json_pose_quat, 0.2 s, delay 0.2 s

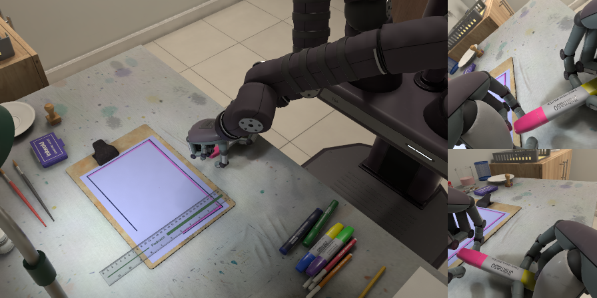R 508 -217 755, 63 15 -76, 23 -97 0, 5, tips 18 27 122, 16 56 123, 7 38 65, -9 37 57, -23 35 52. L 595 -200 765, 6 1 -100, -24 97 0, 12, tips 16 -23 134, 15 -65 136, 7 -36 70, -9 -35 60, -23 -35 53. Camera 1009 310 1523, -45 -50 -74, -75 66 0
{"right": {"position": [0.508, -0.217, 0.755], "rotation": [0.042, -0.931, -0.110, -0.345], "gripper": 0.005, "thumb": [0.018, 0.027, 0.122], "index": [0.016, 0.056, 0.123], "middle": [0.007, 0.038, 0.065], "ring": [-0.009, 0.037, 0.057], "little": [-0.023, 0.035, 0.052]}, "left": {"position": [0.595, -0.200, 0.765], "rotation": [0.029, -0.119, 0.992, 0.003], "gripper": 0.012, "thumb": [0.016, -0.023, 0.134], "index": [0.015, -0.065, 0.136], "middle": [0.007, -0.036, 0.070], "ring": [-0.009, -0.035, 0.060], "little": [-0.023, -0.035, 0.053]}}

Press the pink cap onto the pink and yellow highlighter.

{"right": {"position": [0.508, -0.217, 0.756], "rotation": [0.042, -0.930, -0.111, -0.348], "gripper": 0.000, "thumb": [0.018, 0.052, 0.109], "index": [0.022, 0.028, 0.103]}, "left": {"position": [0.596, -0.200, 0.764], "rotation": [0.028, -0.120, 0.992, 0.004], "gripper": 0.081, "thumb": [0.016, 0.023, 0.138], "index": [0.015, -0.109, 0.141], "middle": [0.007, -0.036, 0.079], "ring": [-0.009, -0.032, 0.070], "little": [-0.022, -0.032, 0.062]}}
